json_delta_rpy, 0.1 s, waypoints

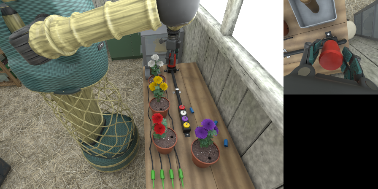R 539 243 92, 0 1 -100, 26 97 0, 66. Camera 610 -649 657, -23 67 -70, 97 24 -9

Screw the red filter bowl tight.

{"arm": {"position": {"x": 0.1, "y": -0.6, "z": -0.6}, "rotation": {"roll": 0.0, "pitch": 0.0, "yaw": -0.3}, "grip": 0.23}}
